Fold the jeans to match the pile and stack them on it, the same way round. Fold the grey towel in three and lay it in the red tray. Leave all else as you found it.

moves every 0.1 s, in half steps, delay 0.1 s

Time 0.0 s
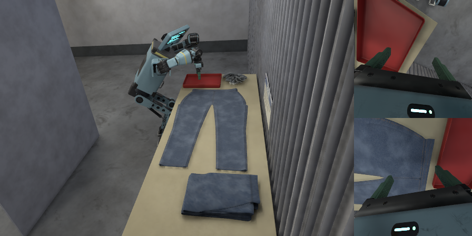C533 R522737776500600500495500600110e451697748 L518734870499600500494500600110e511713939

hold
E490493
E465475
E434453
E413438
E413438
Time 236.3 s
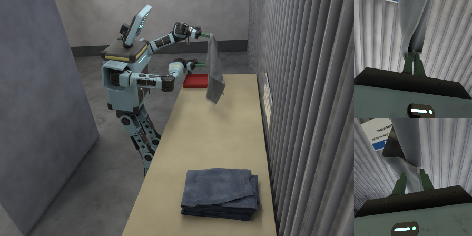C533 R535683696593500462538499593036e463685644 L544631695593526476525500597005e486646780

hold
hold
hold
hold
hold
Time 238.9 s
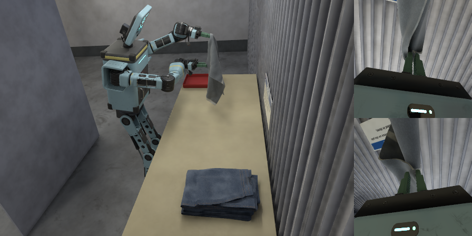C533 R537683696593500462538500593016e463685644 L544631695593526476525500597005e486646780

hold
hold
R500500500500500500492
R500500500500500500492
R500500500500500500493
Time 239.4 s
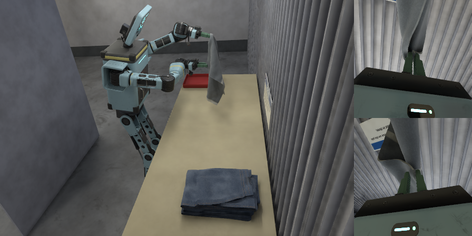C533 R537683696593500462538500593006e463685644 L544631695593526476525500597005e486646780

hold
hold
hold
hold
hold
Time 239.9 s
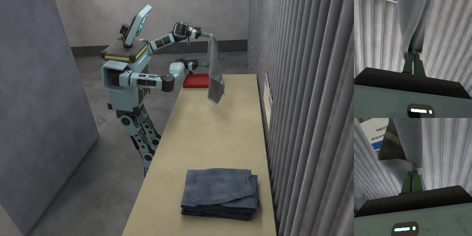C533 R537683695593500462538500593004e463685644 L544631695593526476525500597005e486646780

hold
hold
hold
hold
hold
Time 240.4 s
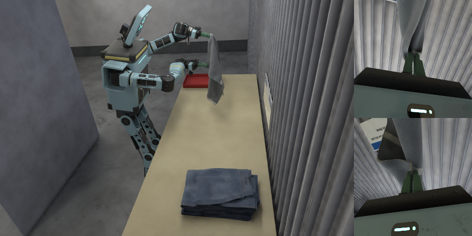C533 R537683696593500462538500593004e463685644 L544631695593526476525500597005e486646780

hold
hold
hold
hold
hold
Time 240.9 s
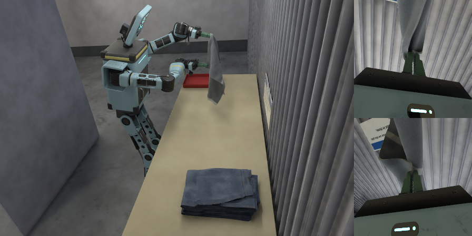C533 R537683696593500462538500593004e463685644 L544631695593526476525500597005e486646780

hold
hold
hold
hold
hold
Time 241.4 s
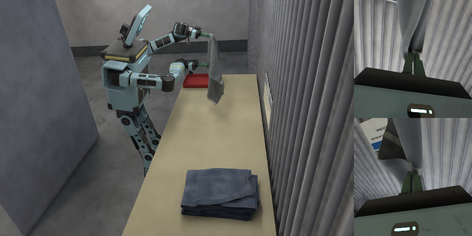C533 R537683696593500462538500593004e463685644 L544631695593526476525500597005e486646780

hold
hold
hold
hold
hold
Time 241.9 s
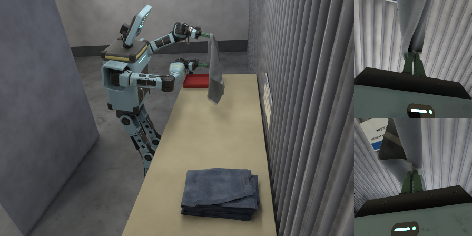C533 R537683696593500462538500593004e463685644 L544631695593526476525500597005e486646780

hold
hold
hold
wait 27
R500500500500500500497
hold
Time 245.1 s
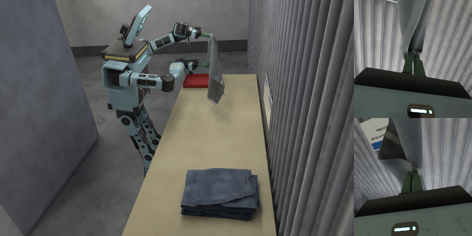C533 R537683696593500462538500593004e463685644 L544631695593526476525500597005e486646780

hold
hold
hold
R500500500500500500504
hold
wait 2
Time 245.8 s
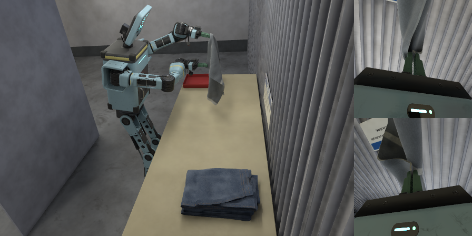C533 R537683696593500462538500593003e463685643 L544631695593526476525500597005e486646780

hold
R500500498496498504500 L500500500506502497497
R497500494491496507500 L500500500512504497500
R496498484483494510500 L500500502518504498500
R494496475479492512500e500478456 L500502502524506498504
R490494461477492514500e497474444 L500502502526508496500
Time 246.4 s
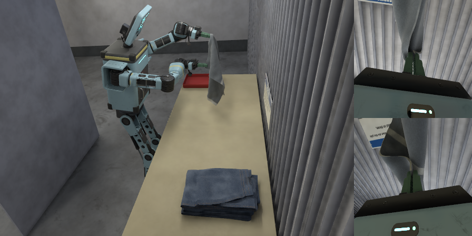C533 R537683693594502465534511593003e463684640 L544631696593527476527489596004e486645780

R489494453477492514500e492476436 L500504504526508496500
R489492451477492512500 L500504504526508497500
R487490449479492512500 L502504504524508498500
R487490449479492512500 L503504506524506496500
R489488451477492512500 L501506506526506496500
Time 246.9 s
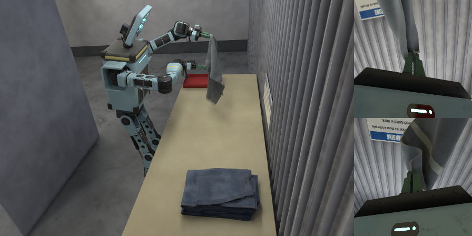C533 R533680679596508473522536591003e460677620 L544632697593530476534464587004e485642783

R492488457477492514500e481466448 L501506506526508497500
R492486461477492514500 L503504506526508497500
R493486465477494514500 L503504506524508498500
R495484466477494514500 L502506504524510498500
R497480468475494514500 L502506504524510500500
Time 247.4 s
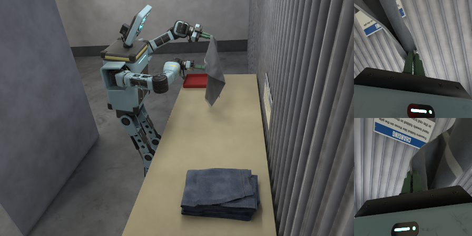C533 R531677669596516477511555583003e455670610 L545634698592532477538445574004e484640784

R499480468475494514500 L503504506524508500500e493486507
R501478468475496514500 L503504506524508498500
R501476470477496514500 L501504506524510498500
R501476472477494514500 L503510506524510500500
R503472474475494514500 L503506506524510500500
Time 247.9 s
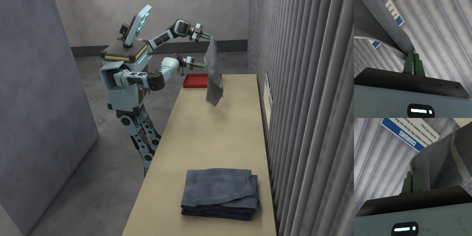C533 R531670660594524478498572569003e450661602 L545635700590537476543430556004e483638786

R504472476475494514500 L503504506524508500500
R502472478475494514500 L501504508524508500500
R504470480477494514500e485462491 L501506506524508500500
R504470482479492514500e485462491 L501506506522508500500
R504468483479488514500 L501506506522510500500
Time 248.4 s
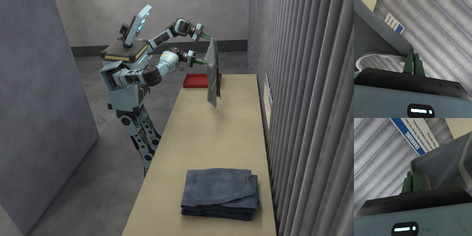C533 R532661654592533478481585549003e445649599 L546637702588542478547418533004e482636786

R504466483479488514500 L501508506524510500500e494488505
R505460485479488514500 L499504506524508500500
R505462487479488514500 L498506504522508500500
R507460487479486514500 L500508504522508500500
R507460489479488514500 L501508506522508502500
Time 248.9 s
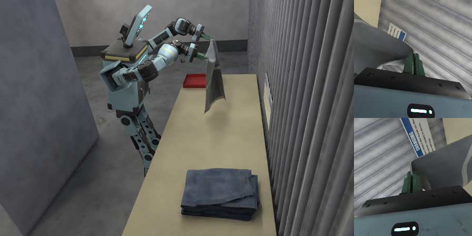C533 R533652650589541482465589531003e442643597 L546639703587546480548413513004e481634787

R507458491479488514500 L499506506522510502500
R507458493479488514500 L499506506522508500500
R506464495483490512500 L499504506518506500500
R504474496489494509500 L498502504514506501500
R504486498494496505500 L500502502
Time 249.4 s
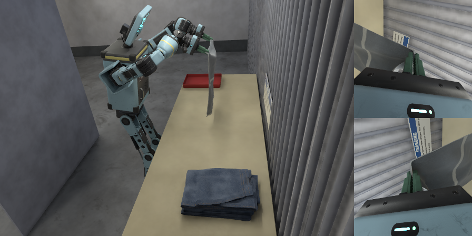C533 R534642648585550484452587512003e441636600 L546640705585550483549413492004e480632787

hold
R500500500
hold
hold
hold
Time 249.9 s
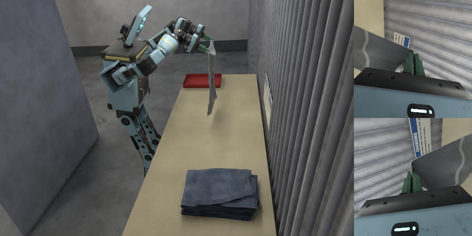C533 R535640648585550484451586510003e441635601 L546640705585550483549413490004e480632787

hold
R500500500498500500500
hold
hold
hold
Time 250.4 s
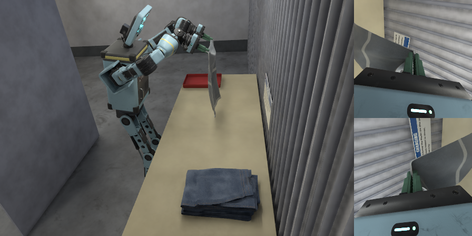C533 R535641648585550484451586509003e441634601 L546640705585550483549413491004e480632787

hold
hold
hold
hold
hold
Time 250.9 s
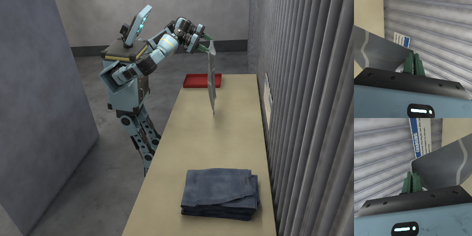C533 R535640648585550484451586509003e441634601 L546640705585550483549413491004e480632787

hold
hold
hold
hold
hold
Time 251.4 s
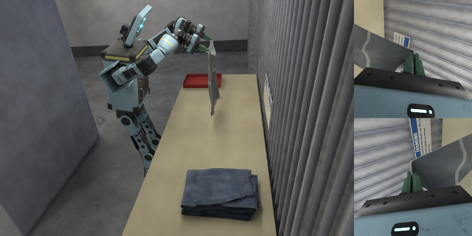C533 R535640648585550484451586509003e441634601 L546640705585550483549413491004e480632787

hold
hold
hold
hold
hold
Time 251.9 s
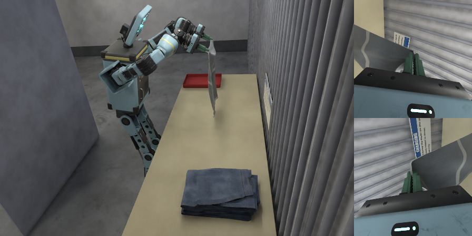C533 R535640648585550484451586509003e441634601 L546640705585550483549413491004e480632787

hold
hold
hold
hold
hold
